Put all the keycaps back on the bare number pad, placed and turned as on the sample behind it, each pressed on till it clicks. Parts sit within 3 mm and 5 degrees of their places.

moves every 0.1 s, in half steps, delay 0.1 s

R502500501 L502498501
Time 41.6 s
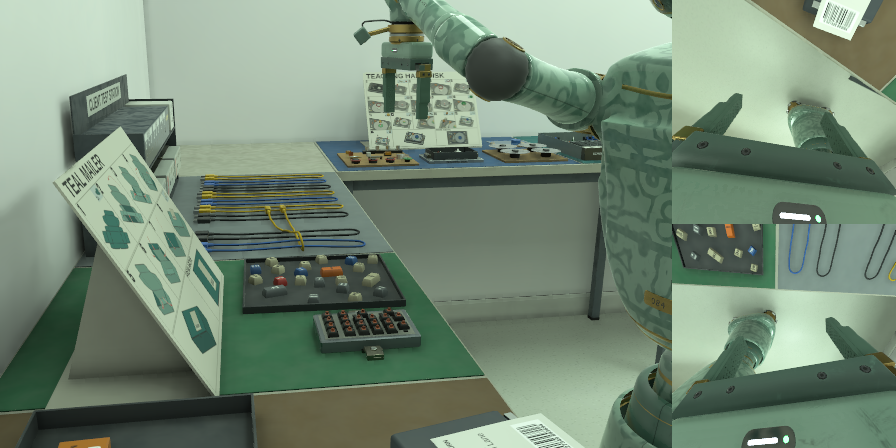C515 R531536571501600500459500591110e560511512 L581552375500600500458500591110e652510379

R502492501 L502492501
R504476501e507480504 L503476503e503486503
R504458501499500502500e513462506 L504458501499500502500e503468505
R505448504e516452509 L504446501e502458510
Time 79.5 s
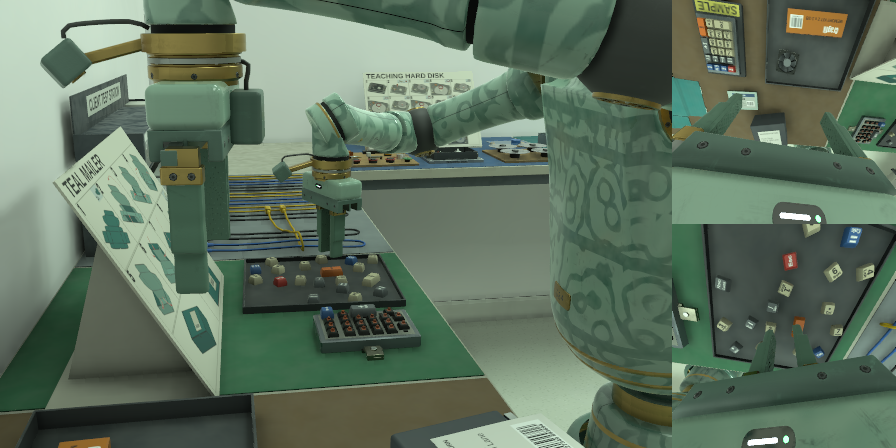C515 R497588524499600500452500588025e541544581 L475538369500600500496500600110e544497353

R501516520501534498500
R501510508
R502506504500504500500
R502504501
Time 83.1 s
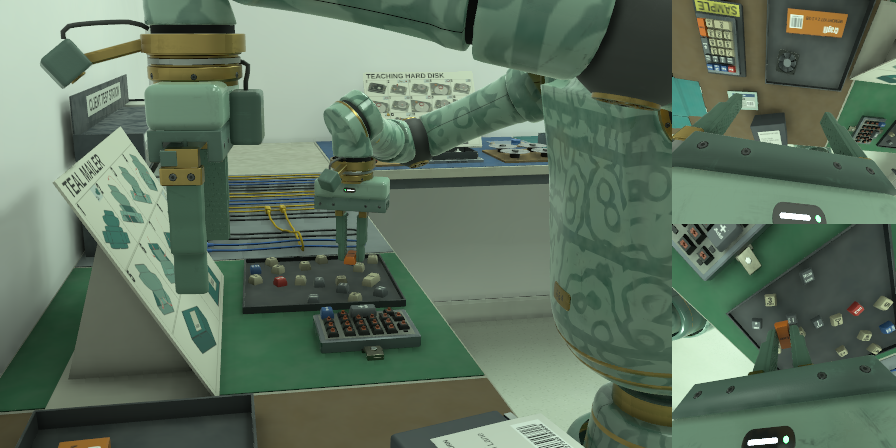C515 R506585508500600499401500512017e535548571 L475538369500600500496500600110e544497353

R522494448502404501500e479504460
R522496448500404500500e478496462
R522498448501402498500e478494462
R522500450500402500500e480498459
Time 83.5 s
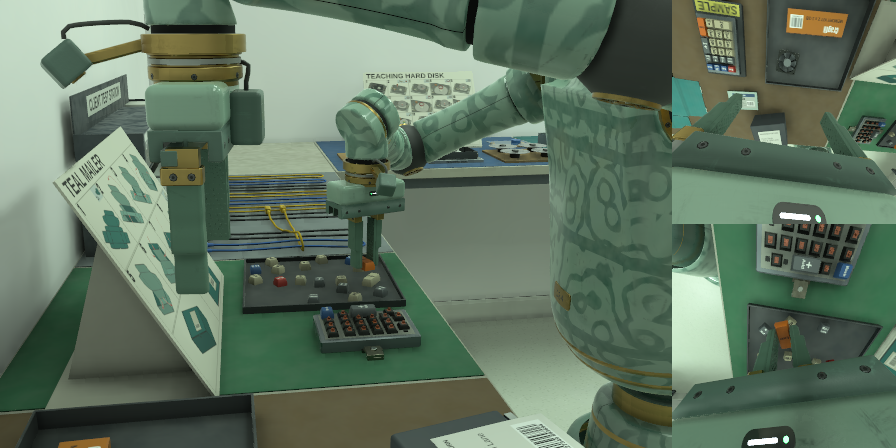C515 R511584496500600500418500443017e531549562 L475538369500600500496500600110e544497353

R522502450500402500500e482500460
R521506449500406500500e486508456
R521510449502412501500e489508455
R520512456500430500500e495510461
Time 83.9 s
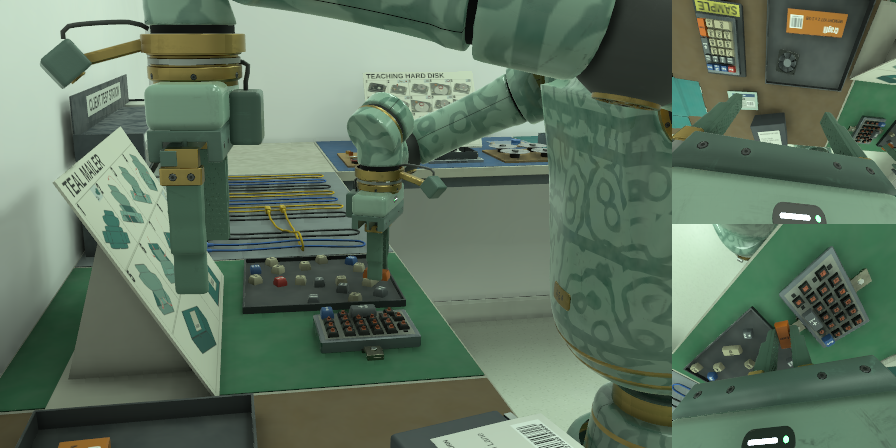C515 R515585485501600500475500403017e527550553 L475538369500600500496500600110e544497353

R514512469500454500500
R509512481500474500500
R506510490
R503508497499498502500
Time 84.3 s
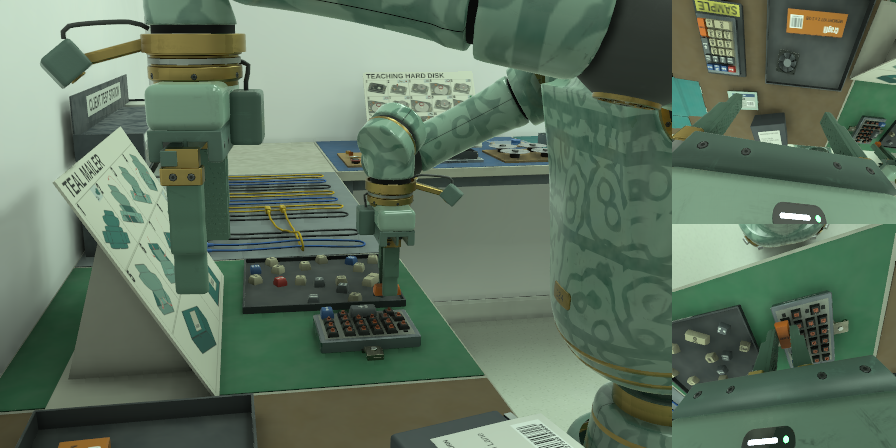C515 R518587478501600501513500401017e526552547 L475538369500600500496500600110e544497353

hold
hold
R501500498
hold
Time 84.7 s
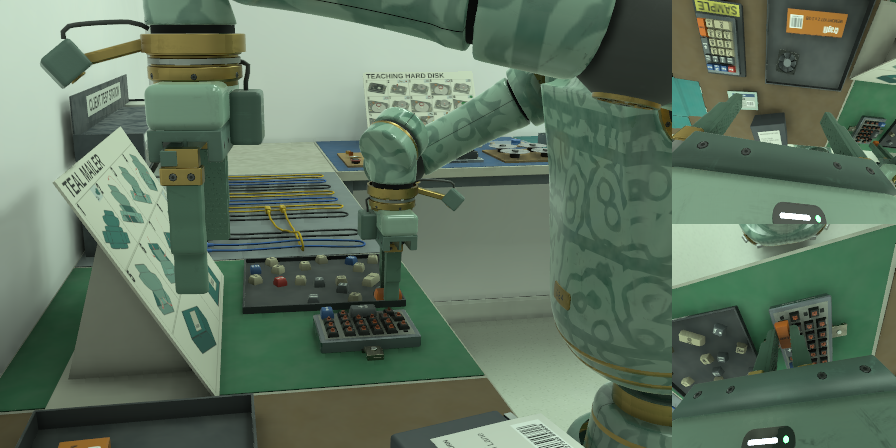C515 R518589478500600500514500401017e527553546 L475538369500600500496500600110e544497353

hold
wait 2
R502508501
R504518501500498500500
R503520500
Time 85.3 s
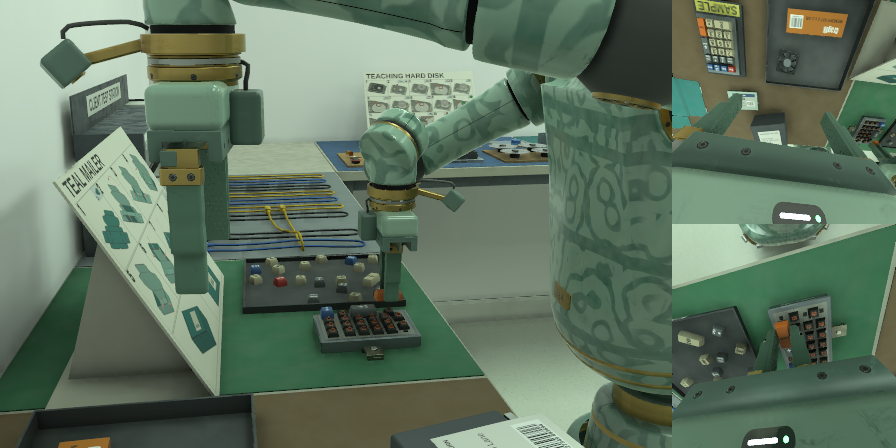C515 R519589478500600500514500401017e528554546 L475538369500600500496500600110e544497353

R503514500
R500508500
R500504500
hold
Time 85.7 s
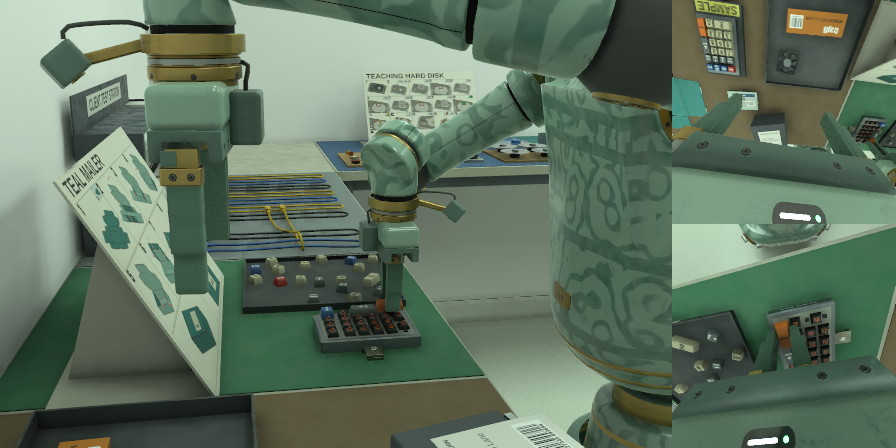C515 R519593478500600500514500401017e529557546 L475538369500600500496500600110e544497353

hold
hold
hold
hold
R502500501
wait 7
R500498503
hold
hold
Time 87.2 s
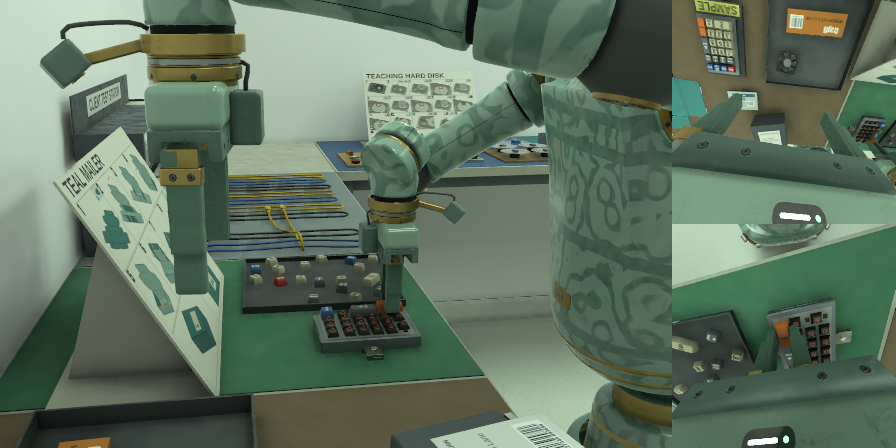C515 R519593478500600500514500401017e530557546 L475538369500600500496500600110e544497353

hold
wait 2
R501498498500500500510
R501498498500500500503
R501494498
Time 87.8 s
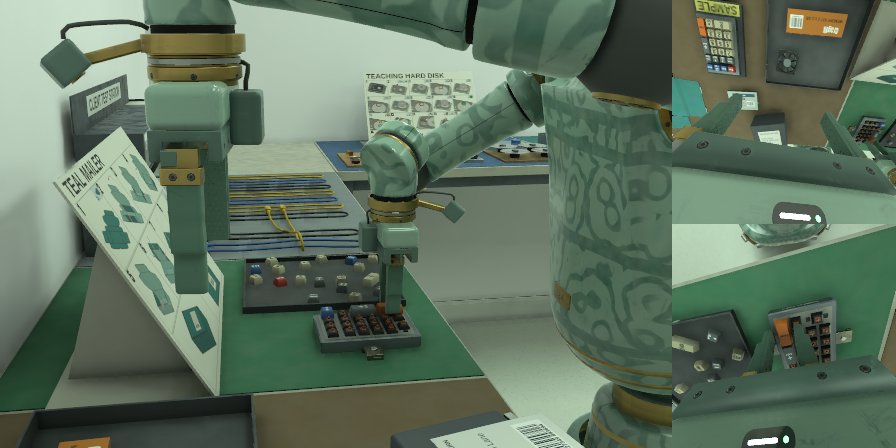C515 R519593478500600500514500401027e530557546 L475538369500600500496500600110e544497353

R500488500
R503486500
hold
hold
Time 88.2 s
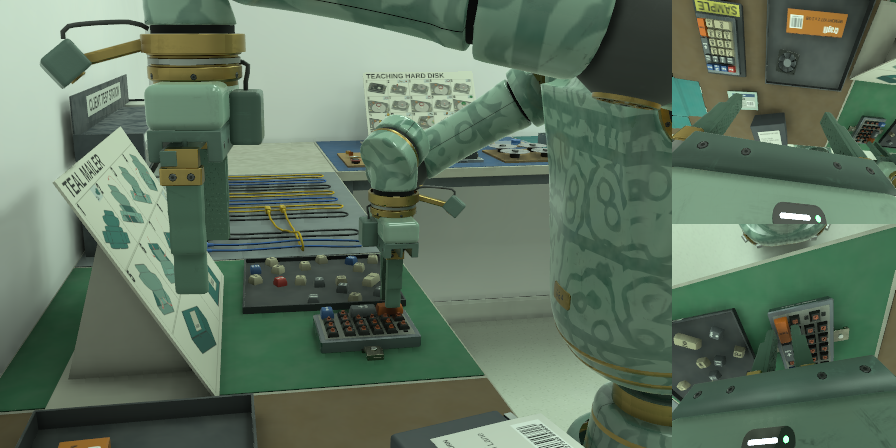C515 R519591478500600500515500401020e528555546 L475538369500600500496500600110e544497353

R500500500
hold
R500498500500500500479
hold
hold
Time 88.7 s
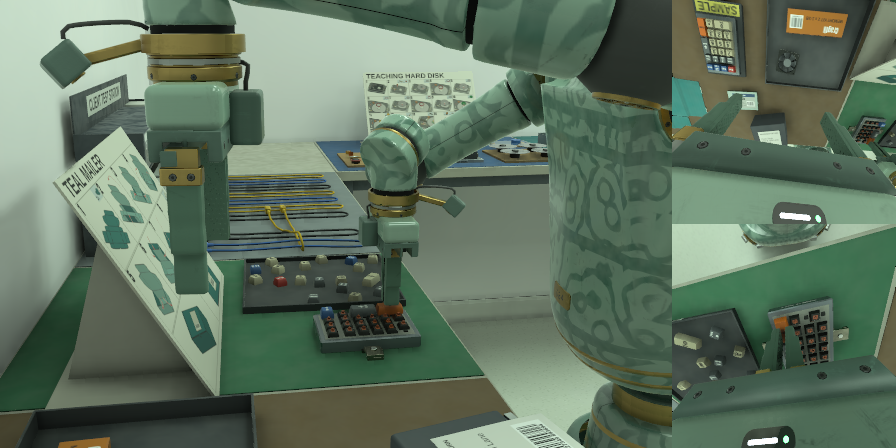C515 R519591478500600500514500401006e528555546 L475538369500600500496500600110e544497353

hold
R502506501
R502518501
R500522500
R500524500e515526495
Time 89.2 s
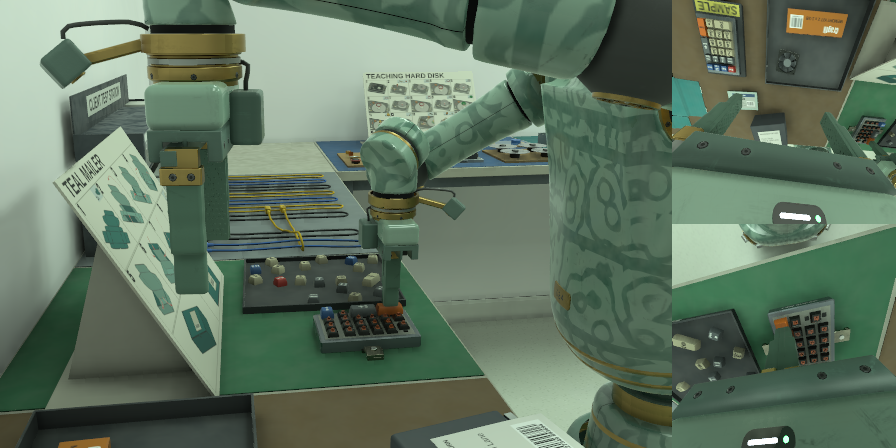C515 R519592478500600500514500401000e529556546 L475538369500600500496500600110e544497353

R500526500
hold
R502518501
R502506501
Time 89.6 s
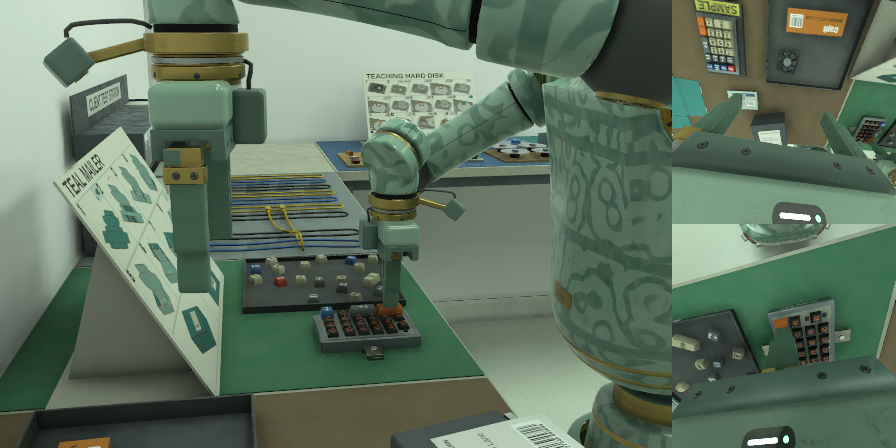C515 R519592478500600500515500401000e529557546 L475538369500600500496500600110e544497353

R502494501
R501480498
R503476500
R503486500
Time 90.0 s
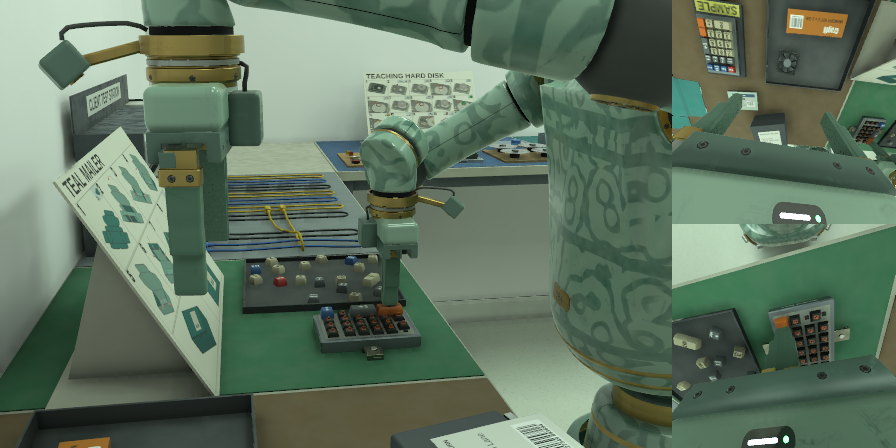C515 R519590478500600500514500401000e528555546 L475538369500600500496500600110e544497353

hold
hold
hold
R498488517500500500525
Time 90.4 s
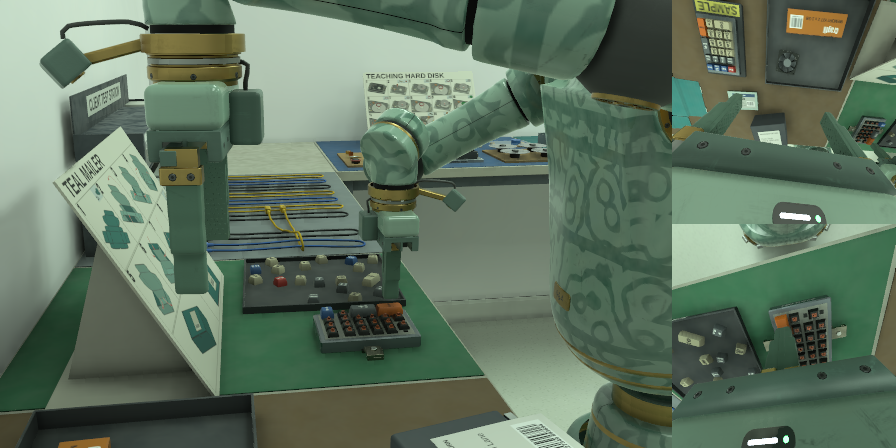C515 R519589478500600500514500401000e527553546 L475538369500600500496500600110e544497353

R494480537500498500500
R488478572500490500500
R481482600500480500500
R478488619500466500500
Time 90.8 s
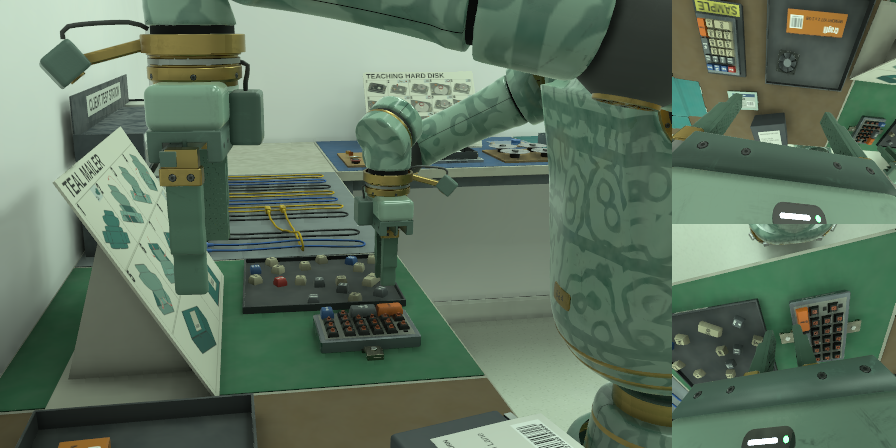C515 R517585488500600500519500402025e528551554 L475538369500600500496500600110e544497353

R477494629501454498500
R474502635503448500500
R474506635503448500500
R477512626503448500500e574498573
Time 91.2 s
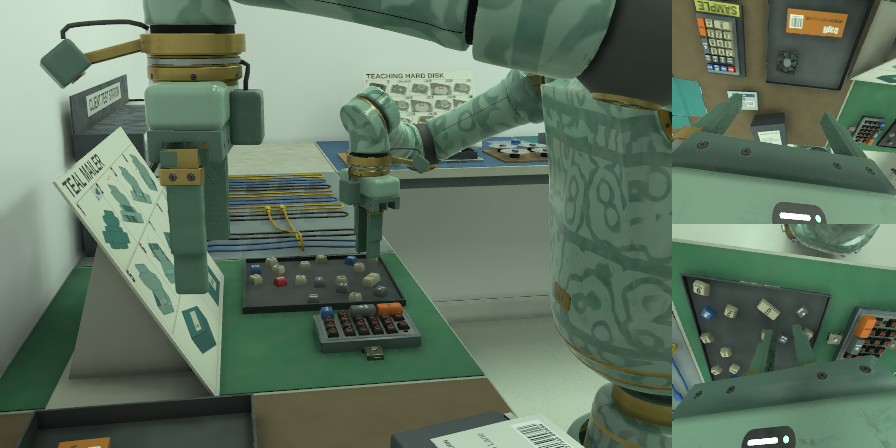C515 R512584515500600500550500413025e540551575 L475538369500600500496500600110e544497353

R480518616502446501500
R482522596502450501500
R486524576503456500500
R489522552503468500500
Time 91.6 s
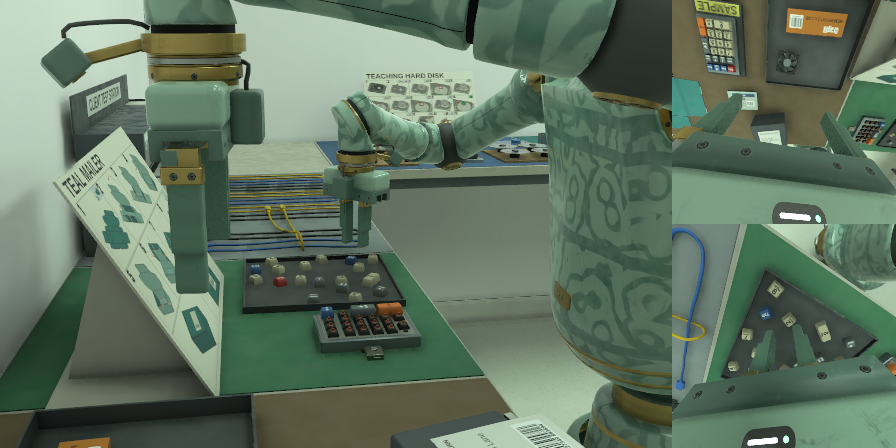C515 R508588538500600500578500438025e555552587 L475538369500600500496500600110e544497353

R495518530500480500500
R498514514500490500500
R499510507
R500506503
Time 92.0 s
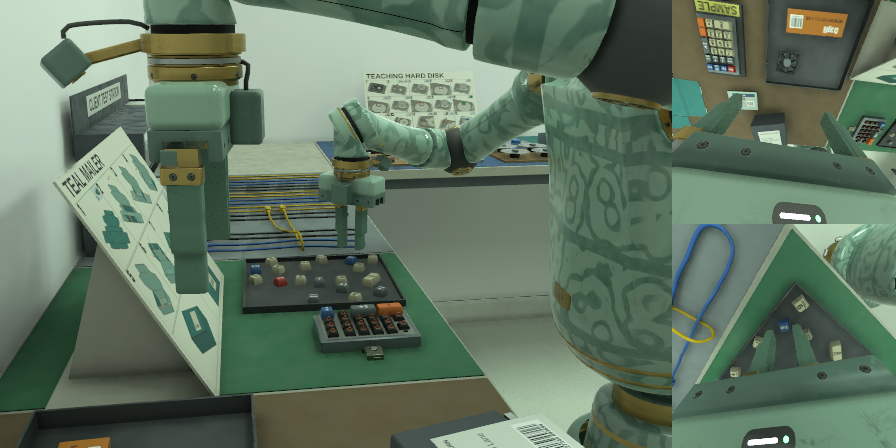C515 R507592544500600500586500449025e560555588 L475538369500600500496500600110e544497353

R500502500
hold
hold
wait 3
R503508500500498500500
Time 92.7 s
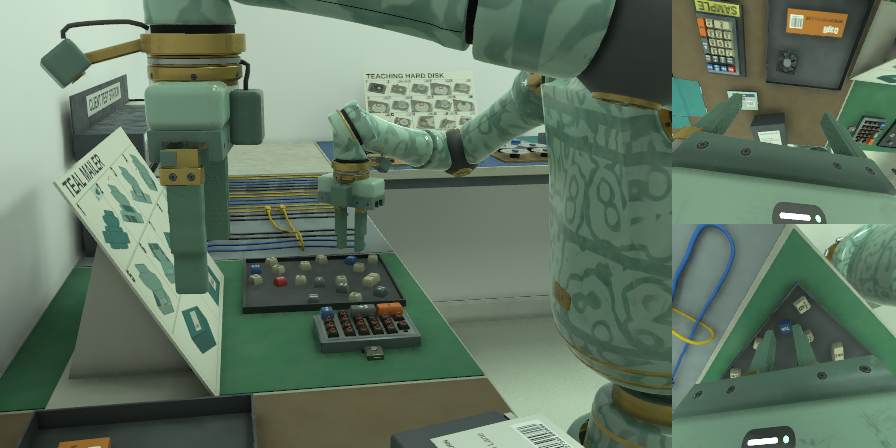C515 R506592544500600500586500449025e561555588 L475538369500600500496500600110e544497353

R506518500
R504524501
R502522501e512522489
R500516500
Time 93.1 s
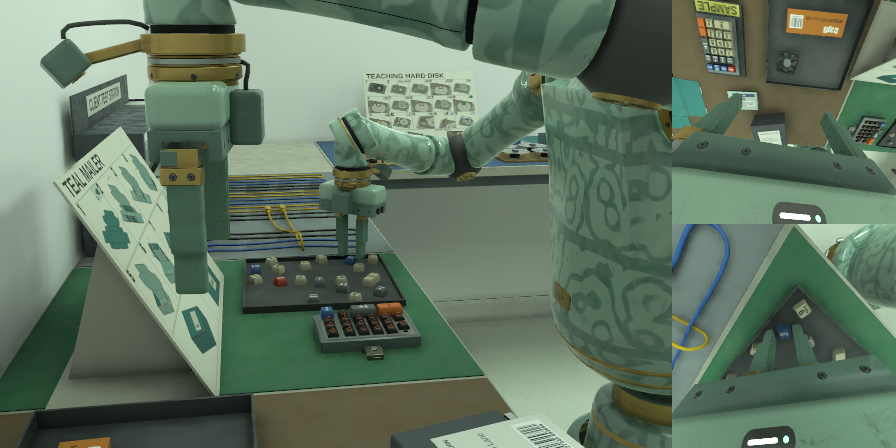C515 R507596545500600500586500449025e562557587 L475538369500600500496500600110e544497353

R501512498
hold
hold
hold
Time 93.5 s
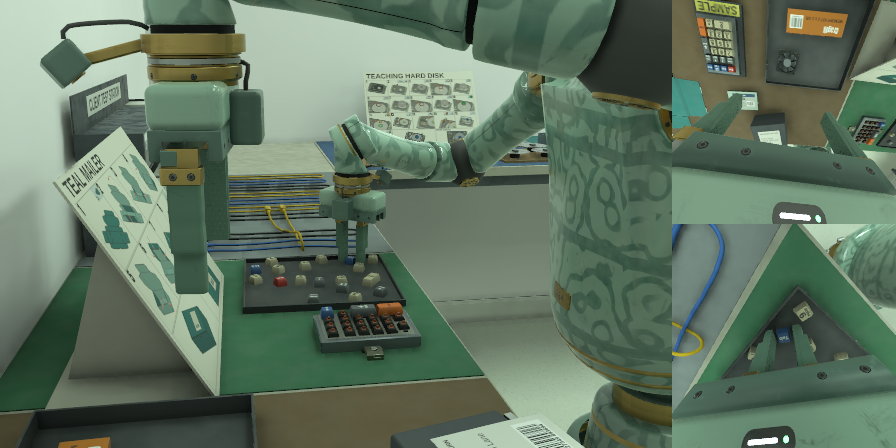C515 R507598544501600500586500449025e563560586 L475538369500600500496500600110e544497353

R500500500500500500488
hold
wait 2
R501490496
R499474486500500500494
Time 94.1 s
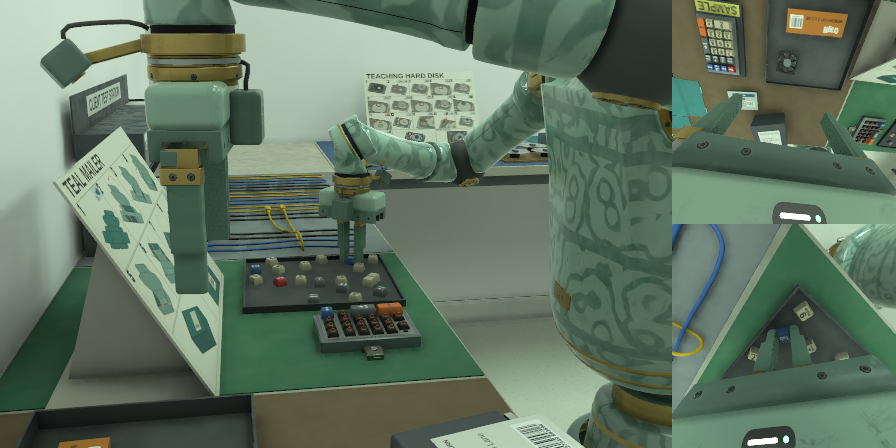C515 R507599544501600500586500449017e563560586 L475538369500600500496500600110e544497353

R498458460500504500500
R494452425500512500500
R489456397500522500500
R487462379499534502500
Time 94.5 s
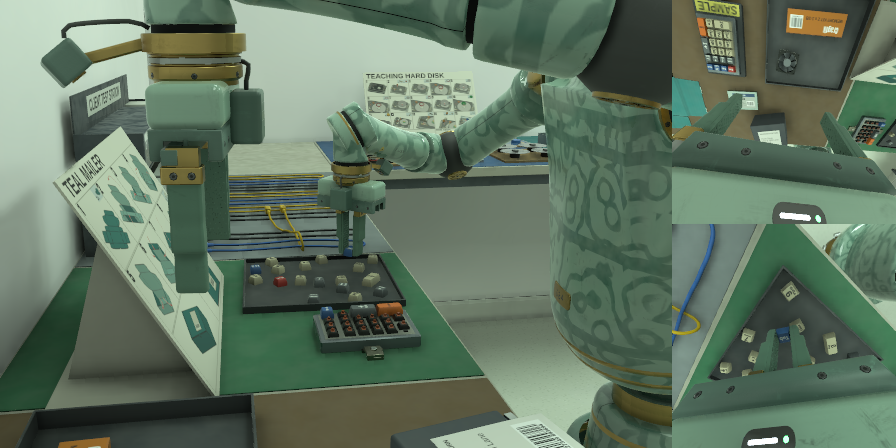C515 R506591536500600500584500446017e555555584 L475538369500600500496500600110e544497353

R488470369497540500500e410482423
R489478365497544500500e416484410
R489486365499544502500e424484401
R487490363499544502500e434484394
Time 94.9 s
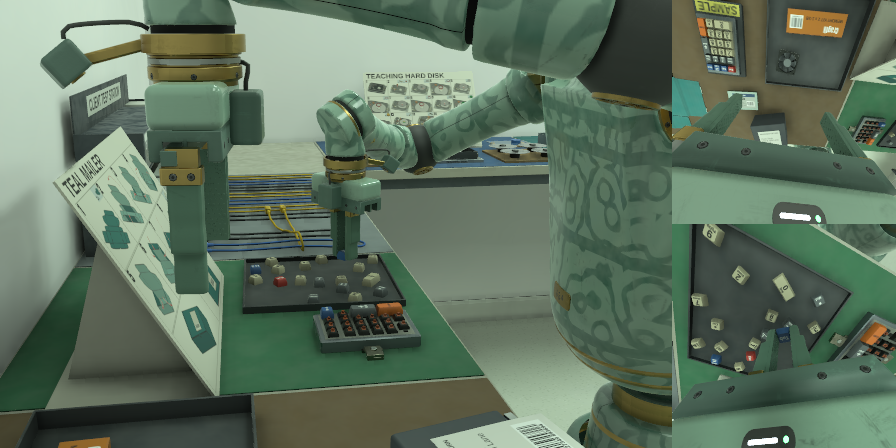C515 R503585509501600500566500425017e536550569 L475538369500600500496500600110e544497353

R488496369497544500500e446488391
R488500377497546500500e462490395
R490506393497544500500e476494404
R493510408497540503500e488500417
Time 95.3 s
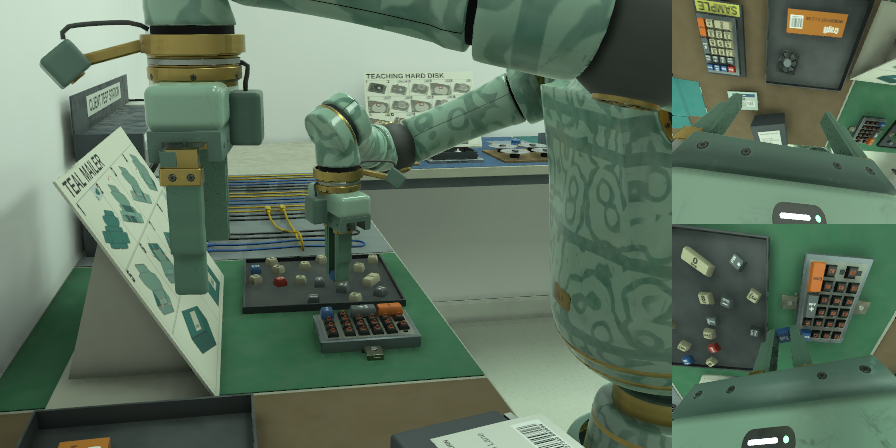C515 R500584482501600501539500408017e524547547 L475538369500600500496500600110e544497353

R494514431497532503500
R496514454499522502500
R498512475497512500500
R501510487
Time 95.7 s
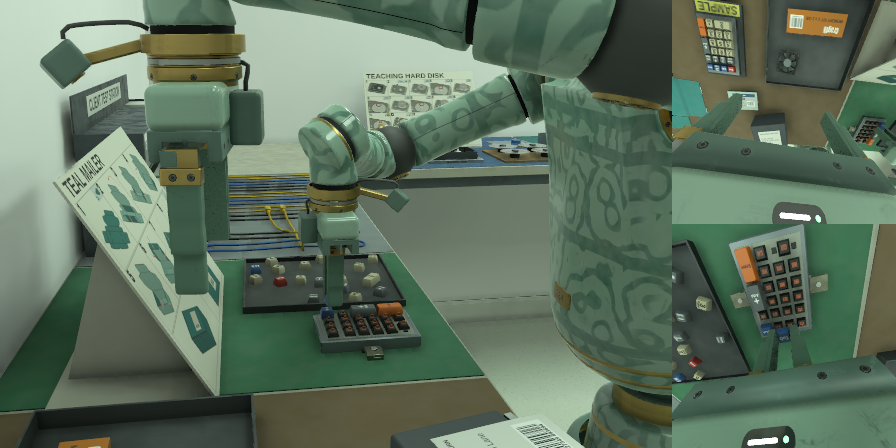C515 R498587467500600501516501401017e522546533 L475538369500600500496500600110e544497353

R498506496
R500504497500500500500
hold
hold
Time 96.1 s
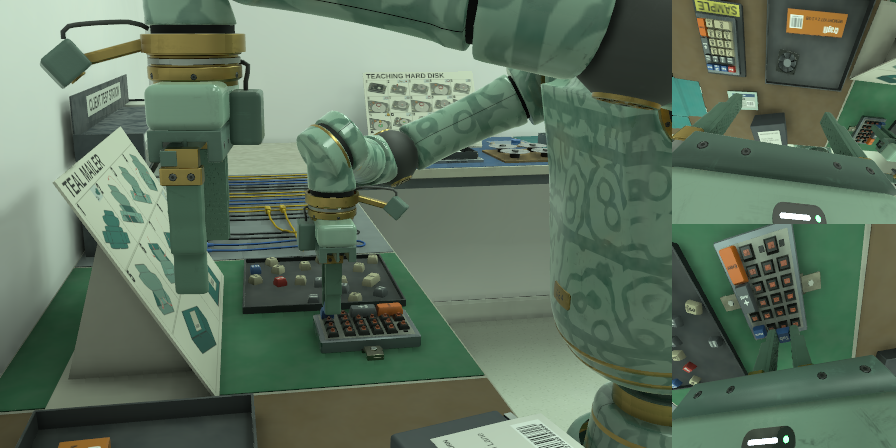C515 R498589465500600500514500401017e522548531 L475538369500600500496500600110e544497353

R502500501
hold
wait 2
R502508501
R500516503
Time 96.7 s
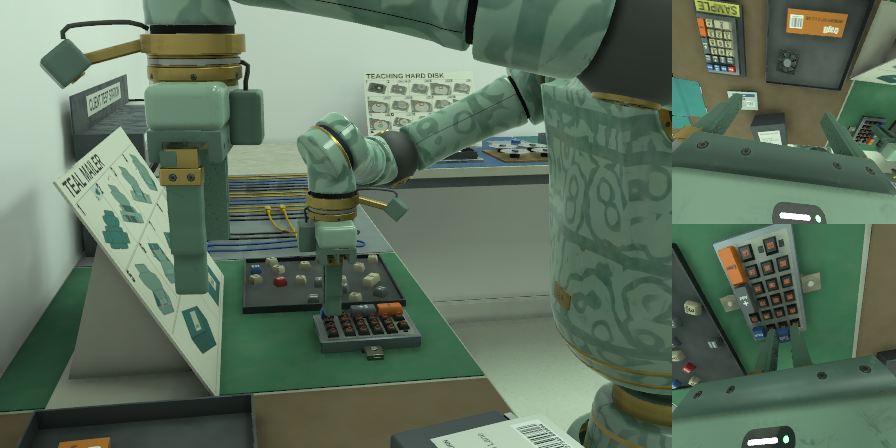C515 R498589465500600500514500401017e522548531 L475538369500600500496500600110e544497353

R500518503
R500514500
R502510501
R502504501
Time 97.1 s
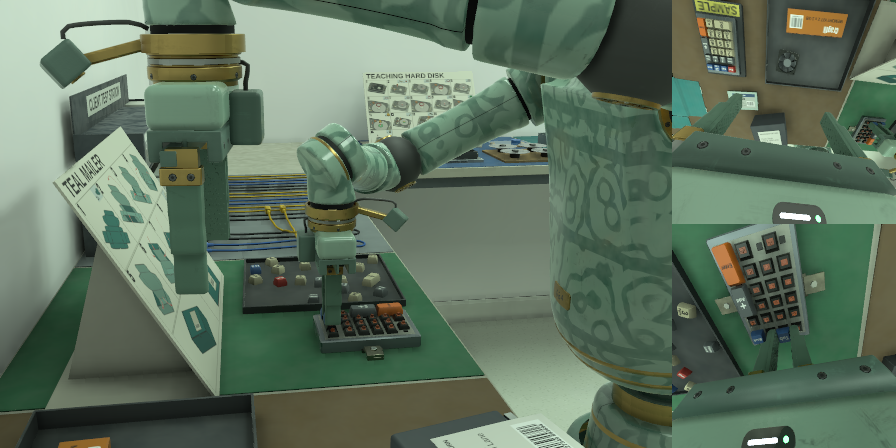C515 R498593465500600500514500401017e524550531 L475538369500600500496500600110e544497353

hold
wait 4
R500500500500500500510
R500500500500500500503
R501494498
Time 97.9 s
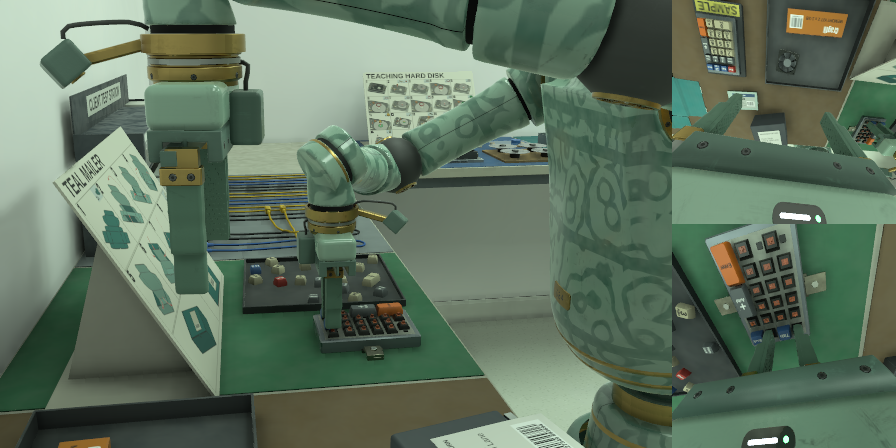C515 R498593465500600500514500401027e524551531 L475538369500600500496500600110e544497353

R503486500
R503484500
hold
hold
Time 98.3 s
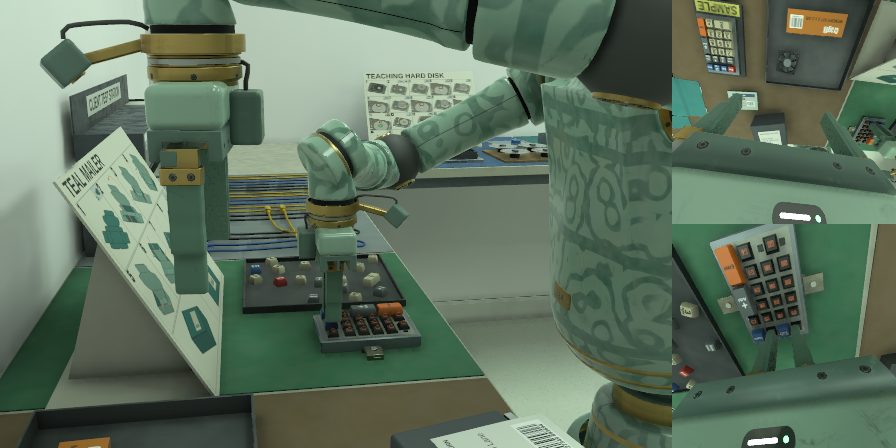C515 R498591465500600500514500401020e523549531 L475538369500600500496500600110e544497353

hold
R500498500500500500479
hold
hold
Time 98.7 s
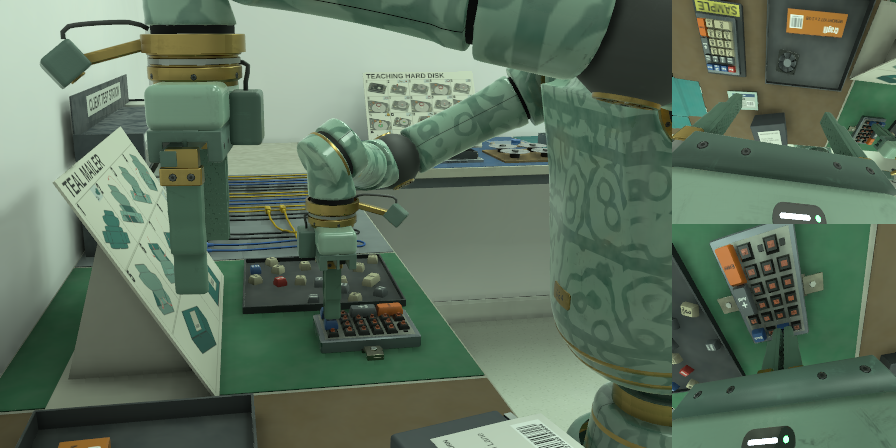C515 R498591465500600500514500401000e523549531 L475538369500600500496500600110e544497353

hold
R502506501
R502518501
R502522501
R500522500
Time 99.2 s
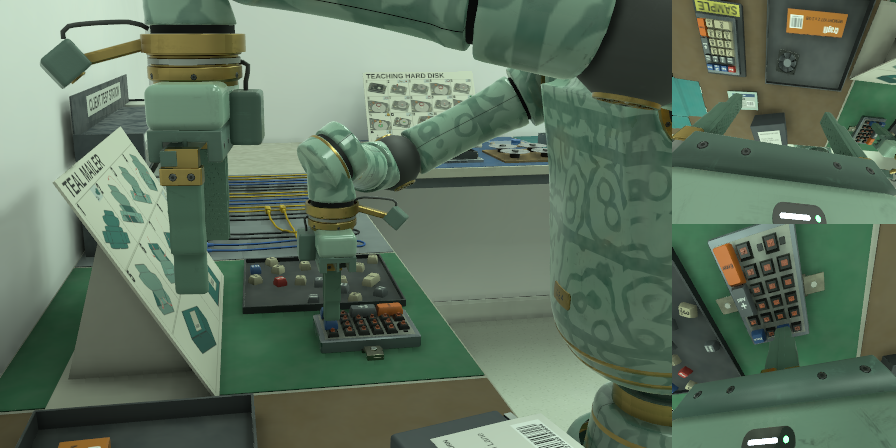C515 R498592465500600500514500401000e523550531 L475538369500600500496500600110e544497353

R500524500
hold
R502518501
R502506501
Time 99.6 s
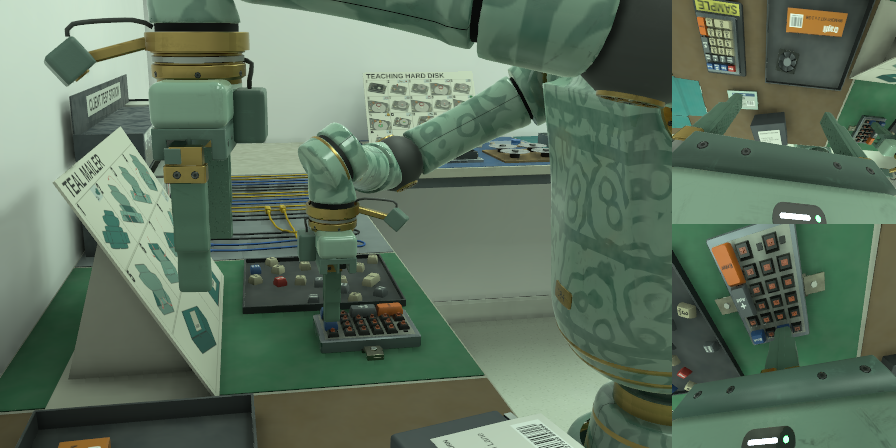C515 R498592465500600500514500401000e524550531 L475538369500600500496500600110e544497353

R503494500
R503480500
R501474498
R500484500e498496499
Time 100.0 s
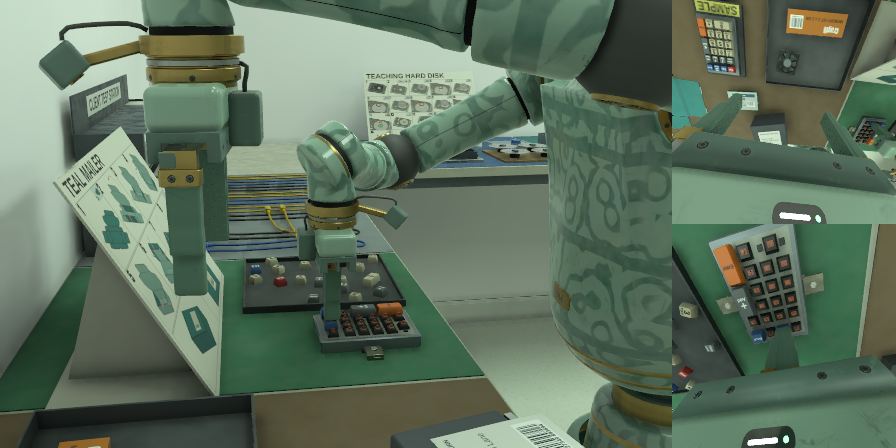C515 R498591465501600500514500401000e523549531 L475538369500600500496500600110e544497353

hold
hold
hold
R507488514500500500525
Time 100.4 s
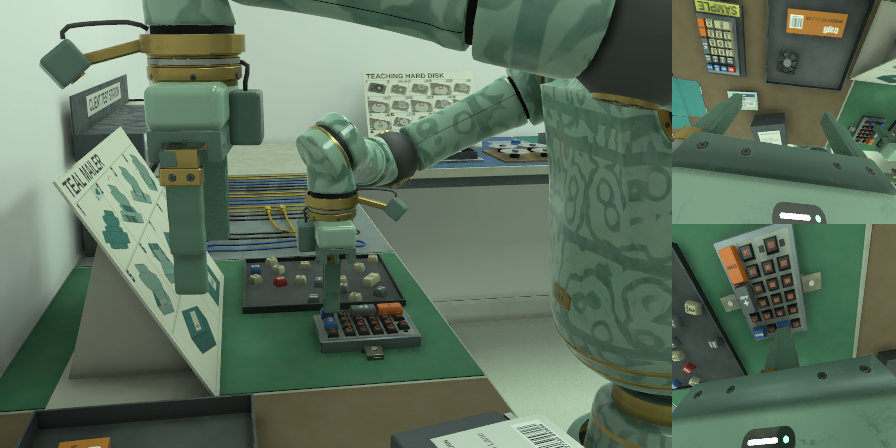C515 R498589465500600500514500401000e522548531 L475538369500600500496500600110e544497353

R510480531500498500500
R518478558500488500500
R525482583500478500500
R531488604501464498500
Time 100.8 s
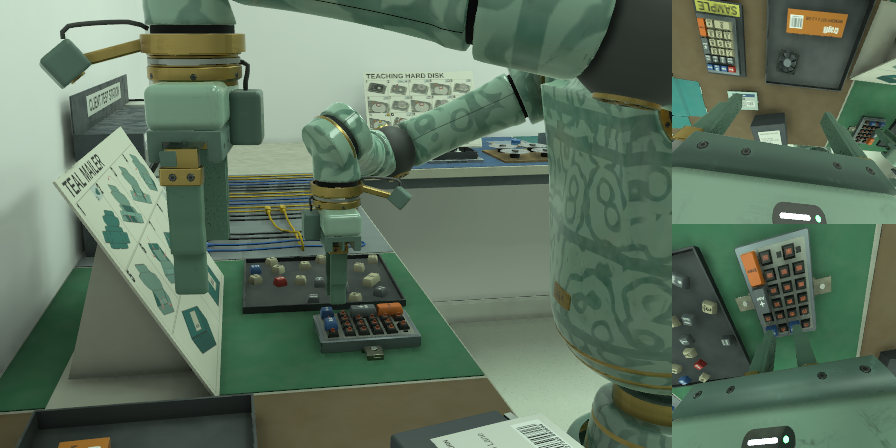C515 R499586469500600500516500401025e522546538 L475538369500600500496500600110e544497353

R534494615501452498500e538512605
R537502618501444498500e552522604
R537510615503442500500e562524600
R532516606503440500500e565524587
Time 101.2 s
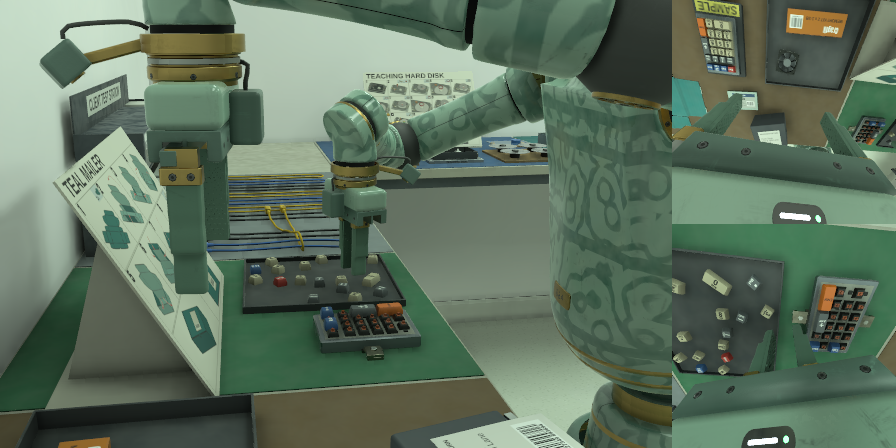C515 R507584494500600499548500412025e529548560 L475538369500600500496500600110e544497353

R526518592501442498500e567524569
R522522575501446498500e560522553
R518522556503452500500e548510542
R511522536503464500500e533506526
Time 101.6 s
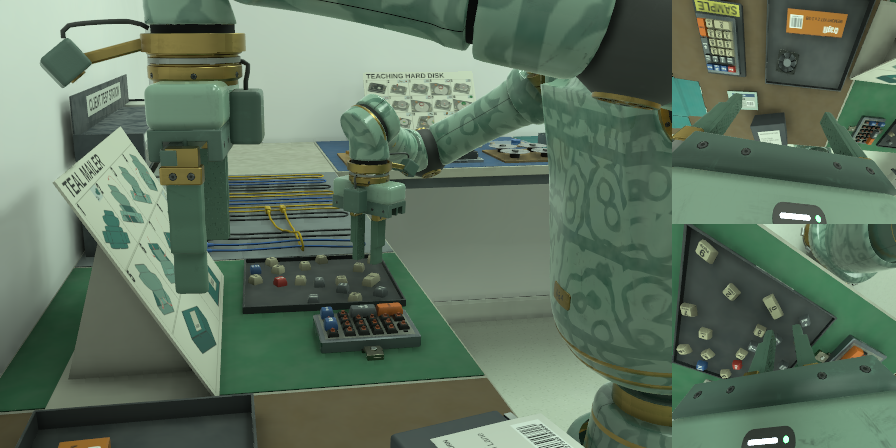C515 R513588514500600499579500439025e543554576 L475538369500600500496500600110e544497353

R506516521501478498500
R504512511500490500500
R502508504
R502506501
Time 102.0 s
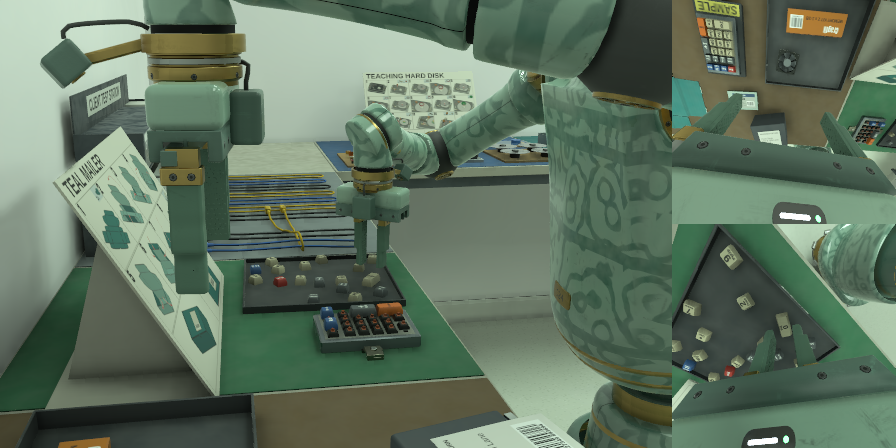C515 R514591519500600500589500455025e549555580 L475538369500600500496500600110e544497353

hold
hold
hold
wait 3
R501508498
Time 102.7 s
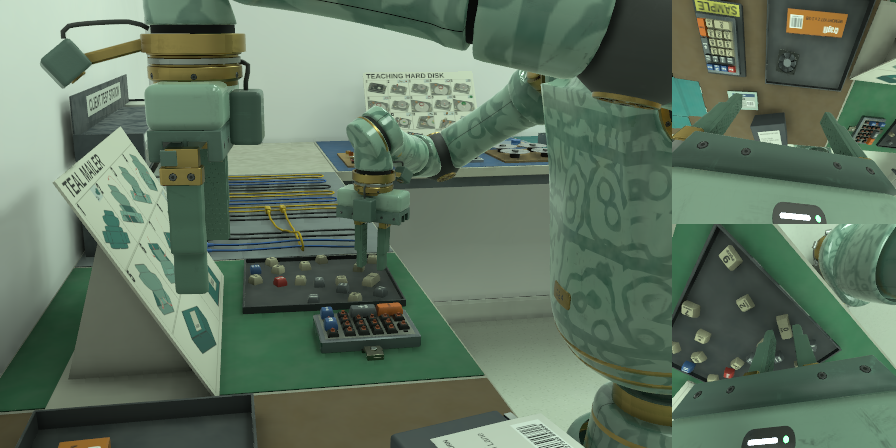C515 R515592520500600500589500455025e550556580 L475538369500600500496500600110e544497353

R503518500
R502522501
R502522501
R500518500
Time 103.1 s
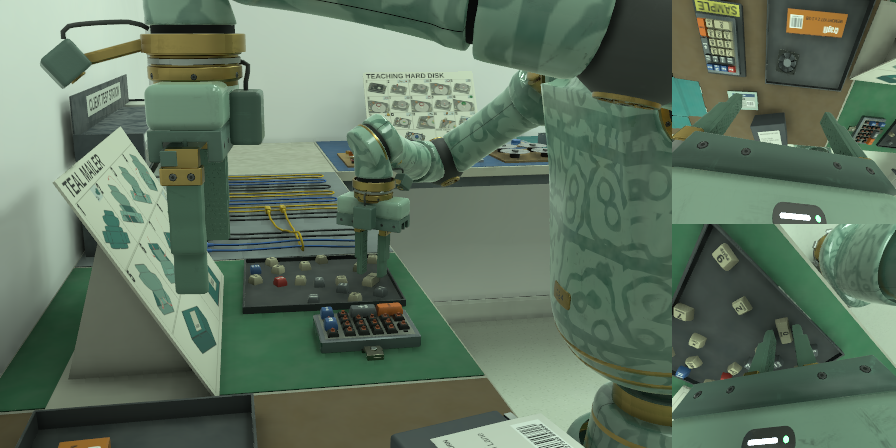C515 R515596520500600500589500455025e551558579 L475538369500600500496500600110e544497353

R501512498
R501506498
hold
hold
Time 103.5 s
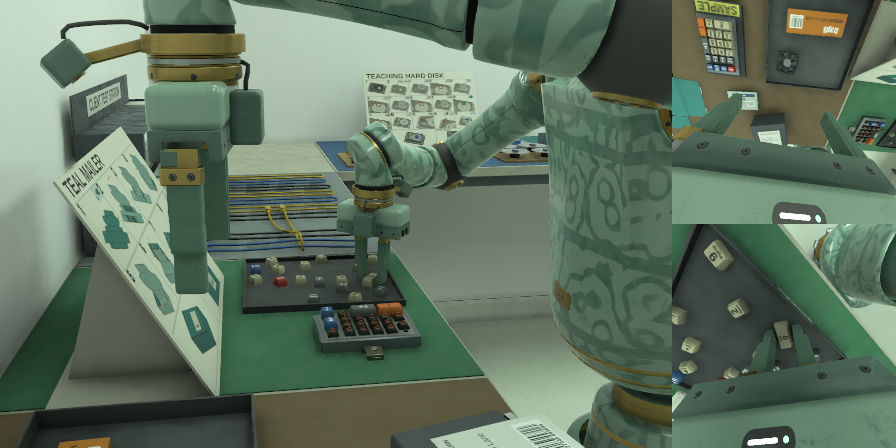C515 R515599519500600500589500455025e553560578 L475538369500600500496500600110e544497353

hold
R502498501500500500488
hold
R500500500
R500500500
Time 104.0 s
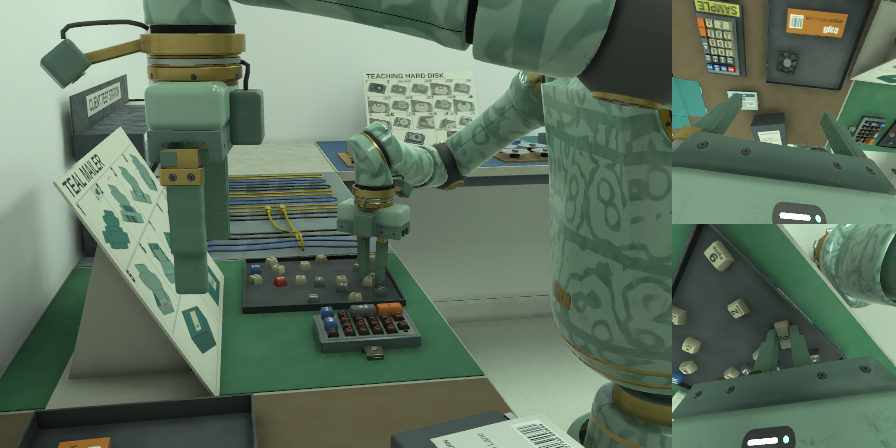C515 R515598520500600500589500455017e553560578 L475538369500600500496500600110e544497353

R501490496500502500495
R504472490
R506460476500512500500
R507458458500530500500
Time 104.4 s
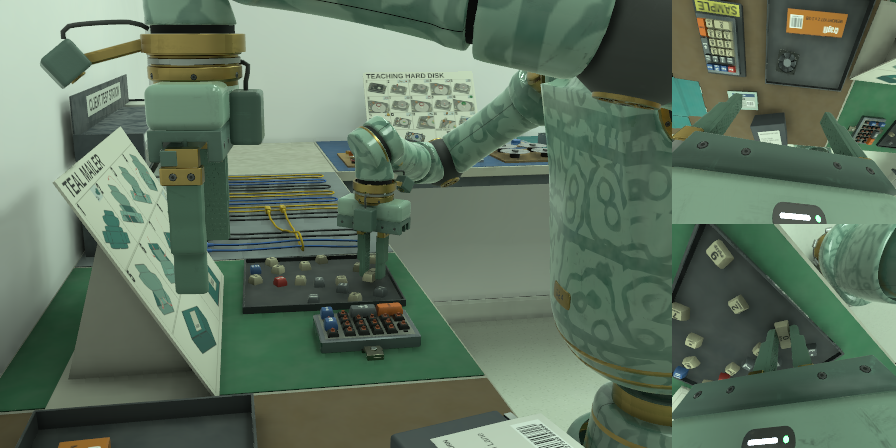C515 R515595518500600500589500454017e551559578 L475538369500600500496500600110e544497353

R509462447498554499500
R510468440498576499500
R512474436498594499500e444466461
R512480436498602499500e448468457
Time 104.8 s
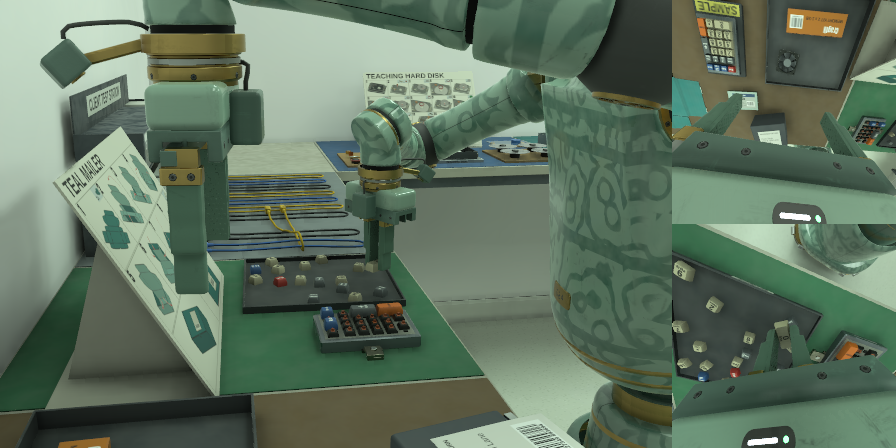C515 R516588508500600500566500425017e539550574 L475538369500600500496500600110e544497353

R511484433497606500500e450466454
R511486433499608502500e453464451
R511490433497608500500e457466446
R511494433497606500500e461468444
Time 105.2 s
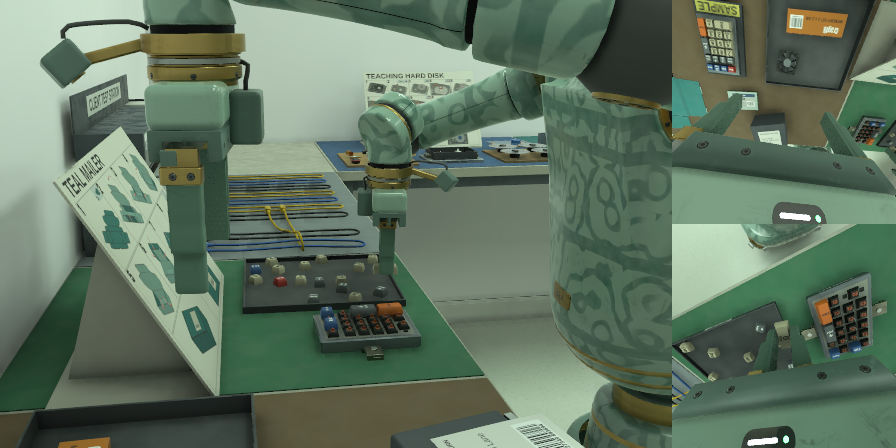C515 R519584492500600500486500401017e528543564 L475538369500600500496500600110e544497353

R511496433498606499500e465470440
R511498433498606499500e471472439
R511504433497602500500e475476438
R512510436499594502500e482484439
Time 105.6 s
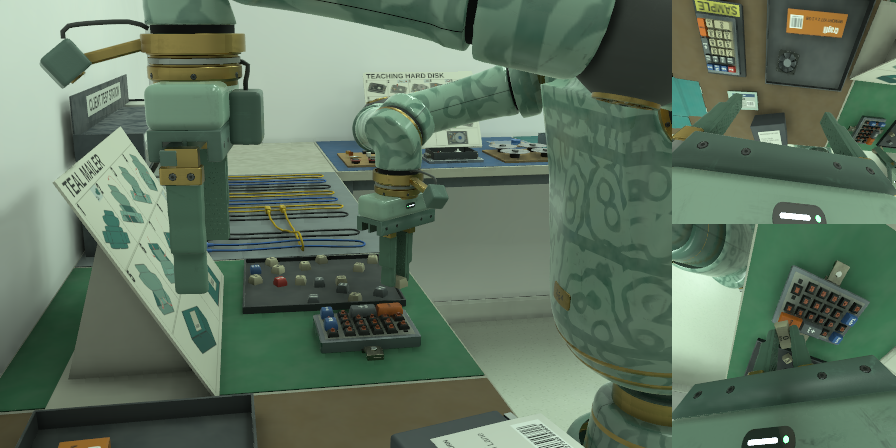C515 R521584478501600500421501439017e520536551 L475538369500600500496500600110e544497353

R511514445497576500500
R509514460497552500500
R506514476497530500500
R502510489500512500500
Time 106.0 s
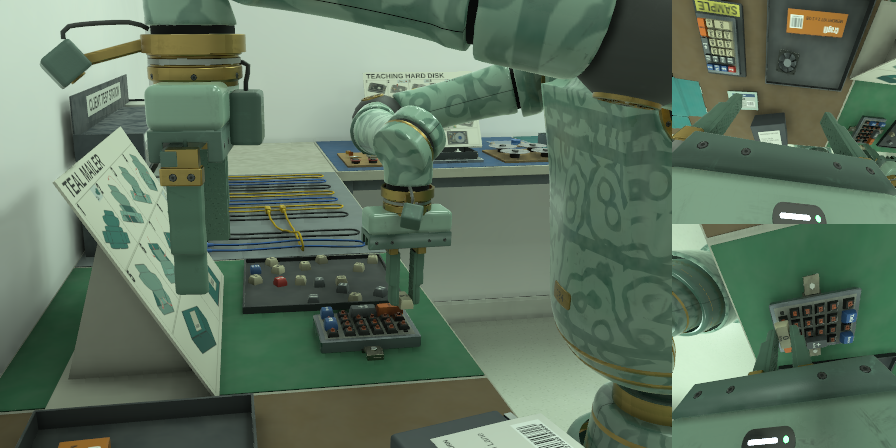C515 R523587467500600500401500484017e518534540 L475538369500600500496500600110e544497353

R503506497
R501504498
hold
hold
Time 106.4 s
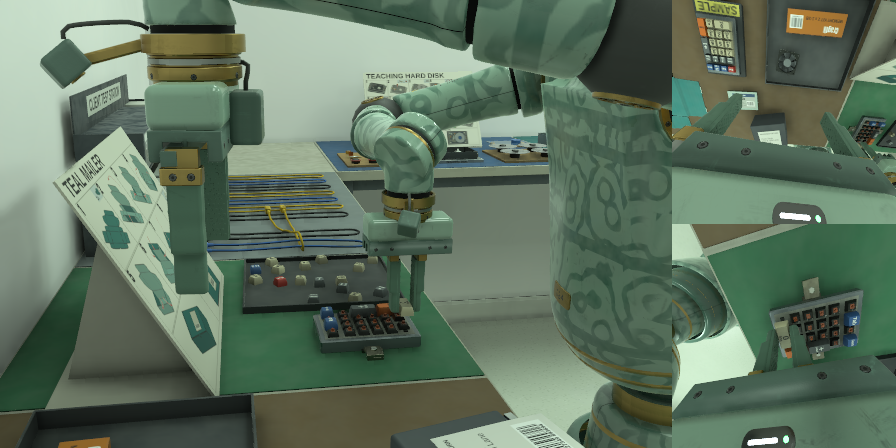C515 R523589466500600500401500486017e518535538 L475538369500600500496500600110e544497353

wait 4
R500508500
R500516500
R501516498
R501514498
